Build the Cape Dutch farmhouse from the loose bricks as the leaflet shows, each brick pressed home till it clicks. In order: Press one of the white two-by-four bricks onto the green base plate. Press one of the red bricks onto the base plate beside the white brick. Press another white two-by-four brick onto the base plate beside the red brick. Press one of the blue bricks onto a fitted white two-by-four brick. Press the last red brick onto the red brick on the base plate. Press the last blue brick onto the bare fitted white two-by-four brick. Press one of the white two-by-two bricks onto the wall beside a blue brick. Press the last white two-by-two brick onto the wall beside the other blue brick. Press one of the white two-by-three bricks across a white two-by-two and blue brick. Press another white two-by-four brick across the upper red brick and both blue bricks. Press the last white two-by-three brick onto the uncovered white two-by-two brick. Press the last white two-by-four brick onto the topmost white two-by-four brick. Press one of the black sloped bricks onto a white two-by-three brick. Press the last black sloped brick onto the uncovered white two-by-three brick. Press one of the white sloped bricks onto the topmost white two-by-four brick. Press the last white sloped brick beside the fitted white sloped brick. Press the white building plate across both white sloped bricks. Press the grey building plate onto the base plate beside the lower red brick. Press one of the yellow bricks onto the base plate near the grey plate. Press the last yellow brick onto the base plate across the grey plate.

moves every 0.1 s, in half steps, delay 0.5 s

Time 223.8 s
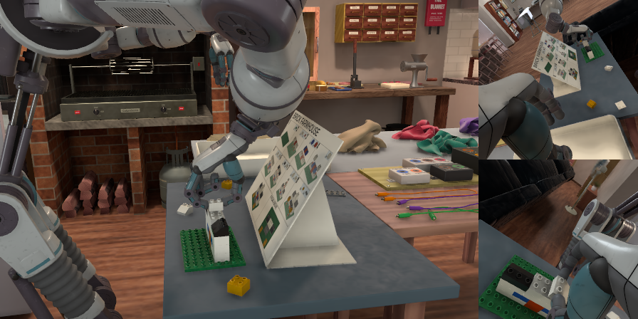C515 R483589475500600498401500483013t524534633i527580636m509556579e504485387 L483531635500600500458500591046t521475653i533409655m509409654e368496679

R500526498
R500520498
hold
R500518498
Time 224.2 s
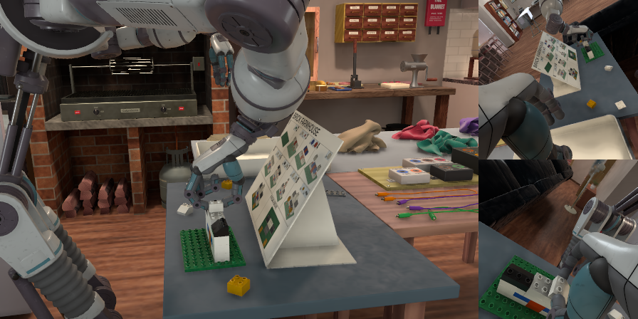C515 R483589475500600496401500484013t525534633i527580636m509556579e505486388 L483531635500600500458500591046t521475653i533409655m509409654e368496679

hold
R500516498t500508498i501489496
R500508500t500503499i500496499
R500502500t500499500i500500501
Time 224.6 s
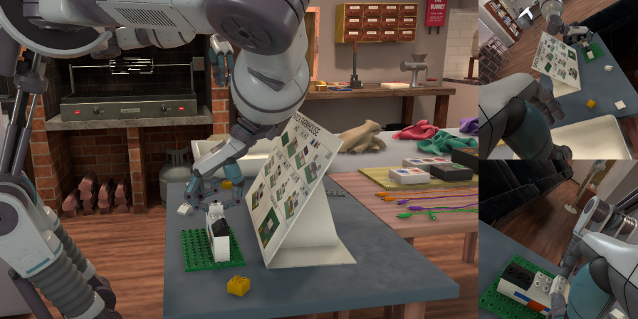C515 R483591475500600496401500484014t525534632i527581635m509556579e505486388 L483531635500600500458500591046t521475653i533409655m509409654e368496679

R500500500i500501500
R500500500t500498500
Ri500501500
Rt500496501i500503500
R500498500t500492501i499508500m500499504
Rt499489504i498512500m500500507
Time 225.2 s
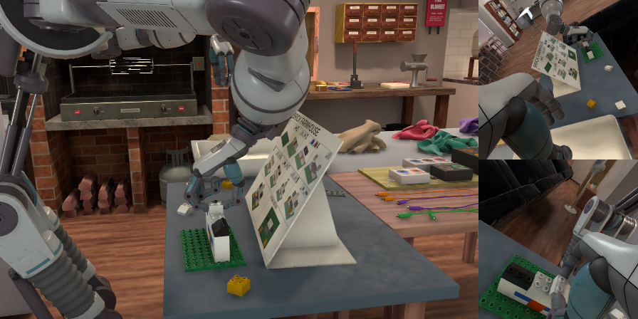C515 R483591475500600496401500484015t525534632i527582636m509556579e505486388 L483531635500600500458500591046t521475653i533409655m509409654e368496679

R500492500t499492505i498509503m500500507
R500484500t499497503i498505503m500500507
R498470502i499501502m500499506
R495462511m500499506
R484468534500506500500e514490516
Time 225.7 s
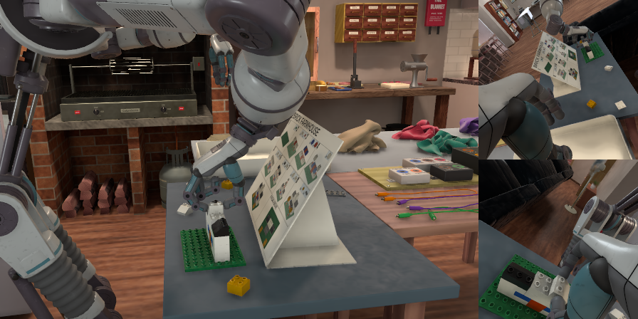C515 R483590475500600496401500484021t524529633i526586635m509556580e505486388 L483531635500600500458500591046t521475653i533409655m509409654e368496679

R473484560500514500500e531496538
R467506575502524500500e534508546
R464524579502532502500e530522543
R463532577504538501500e523528539
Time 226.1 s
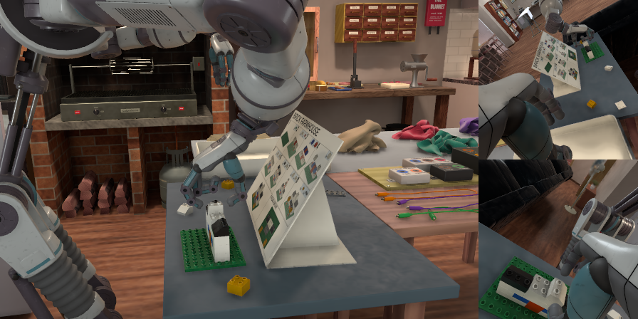C515 R483588475500600496401500484033t523522637i524595638m509555588e504485387 L483531635500600500458500591046t521475653i533409655m509409654e368496679

R465534575504538499500e523526537
R465536575504538499500
R463534577504538501500
R465534577506540501500
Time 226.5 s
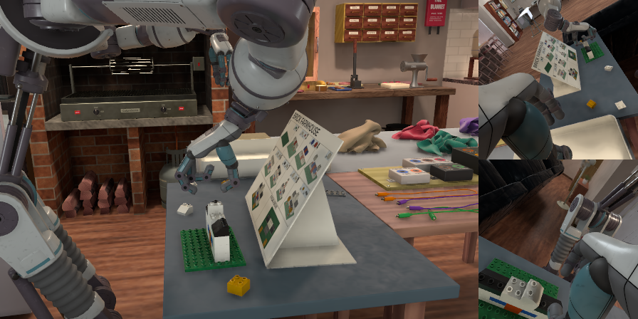C515 R478583485501600496400500494032t523522637i524595638m509554593e509485393 L483531635500600500458500591046t521475653i533409655m509409654e368495679

R465536577506540499500e515534538
R465538573504538499500e515534542
R468538567504534499500e513536541
R476536551504528499500e507534527
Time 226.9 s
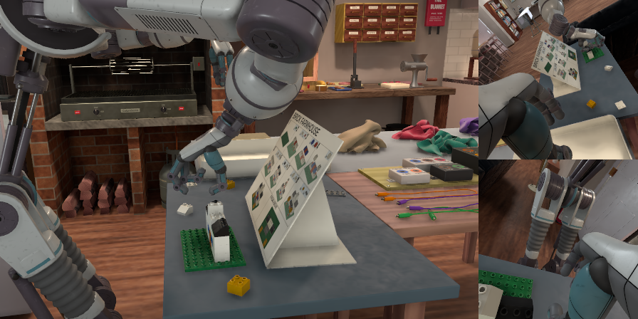C515 R471590501500600496402501520032t523522637i524595638m509554593e515490402 L483531635500600500458500591046t521475653i533409655m509409654e368496679

R484532532504522499500e502530514
R492520515504514499500e496516501
hold
hold
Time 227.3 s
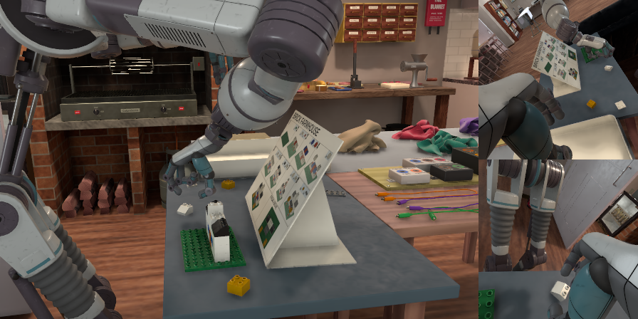C515 R464597517500600498411501546032t523522637i524595638m509554593e519497412 L483531635500600500458500591046t521475653i533409655m509409654e368495679

hold
hold
hold
hold
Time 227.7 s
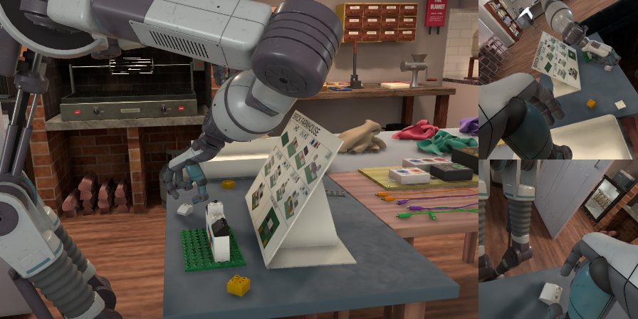C515 R460603524500600499420500559032t523522637i524595638m509555593e520503417 L483531635500600500458500591046t521475653i533409655m509409654e368496679

R498522500t501501497i501498497
R496540502t501505497i501495497
R496542501t500508497i501492498
R500526502t500510499i501490500
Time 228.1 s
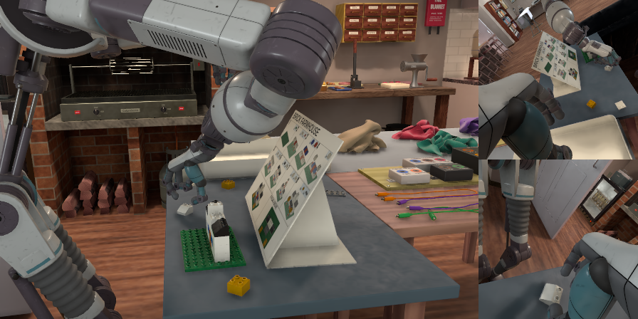C515 R460603524500600500420500560032t523522637i524595638m509555593e519503416 L483531635500600500458500591046t521475653i533409655m509409654e368495679

R500512500t500508500i501489500
Ri501489500
R500502498t501505500i501494500
Rt501499498i501496497m500500499
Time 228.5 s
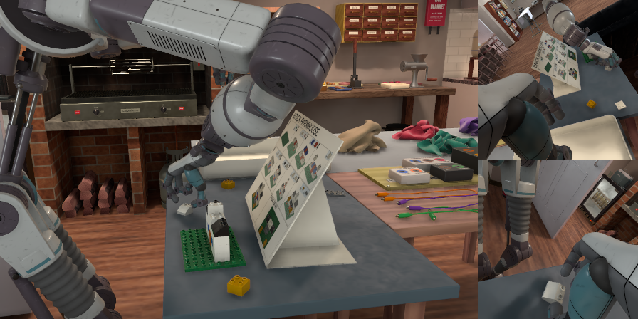C515 R460607524500600500420500560029t524524634i525592636m509555593e519506417 L483531635500600500458500591046t521475653i533409655m509409654e368495679

Rt501505496i502492495m500499496
Rt501510495i502488493
Ri502490495m500500496
Rt501512496i502486495m500500496
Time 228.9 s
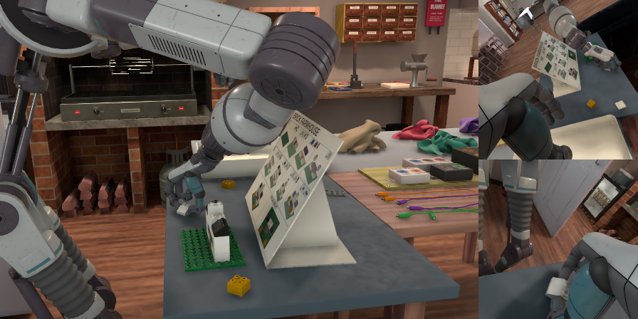C515 R460611525500600500420500560015t524533634i526582636m509555593e519508418 L484531635500600500458500591046t521475653i533409655m509409654e368495679

R500496500m500500496
R500480500m500500496
R502460498500498500500i503485494m500500496
R505440489500494500500e504460481
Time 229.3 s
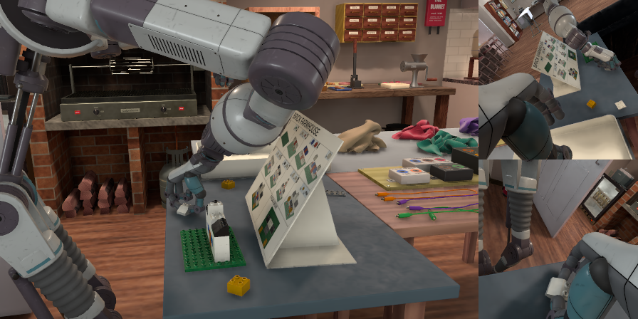C515 R460611525500600500420500560013t525533633i526580635m509554590e519508418 L483531635500600500458500591046t521475653i533409655m509409654e368495679

R511428474500490500500m500500496e500448470
R520428453500480500500
R528438436500470500500
R535450423500464500500m500502498
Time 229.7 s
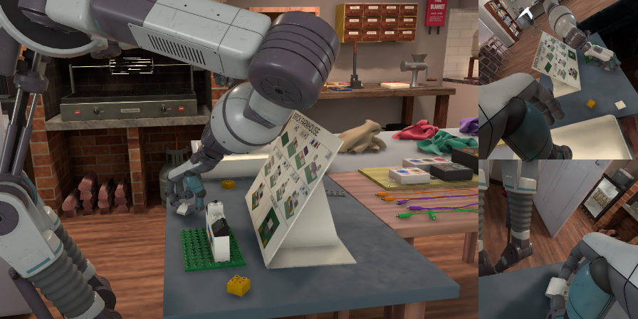C515 R460610524500600500420500560013t525534633i526580636m509554585e519507417 L483531635500600500458500591046t521475653i533409655m509409654e368495679

R538462415498462500500
R537468411498462500500e469462445
R537470411496462501500
R539470410496462501500
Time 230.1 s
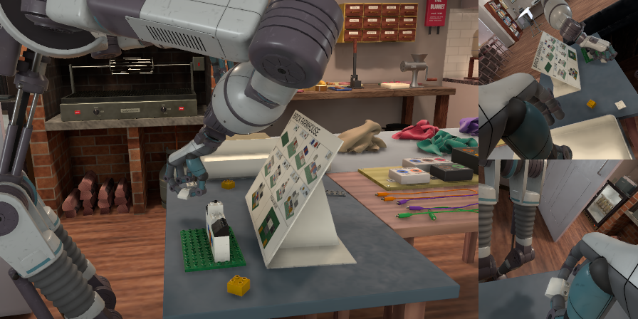C515 R462596519500600500415500553013t525534633i527580636m509554580e518498411 L483531635500600500458500591046t521475653i533409655m509409654e368496679

R539472410498462500500
R539472410498462498500e464472454
R539474410496462499500
R538486415496464499500
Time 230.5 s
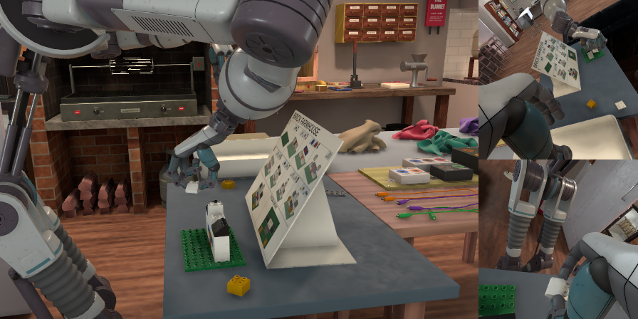C515 R469587503500600502405500530014t525534633i527580636m509556579e512489397 L483531635500600500458500591046t521475653i533409655m509409654e368496679

R533502423496468501500
R525524444496480501500
R516538466
R508542483498498498500
